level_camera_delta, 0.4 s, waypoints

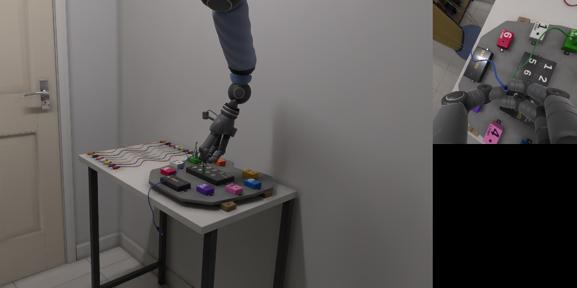R -11 412 1258, -37 93 -2, 42 19 89, 0, tips 0 -11 158, 15 13 161, -15 1 157. Base. Camera 1335, 2 27 96, 100 -6 0

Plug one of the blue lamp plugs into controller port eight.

R499500500501498500501t500513492i500482490m500496497 B500500500
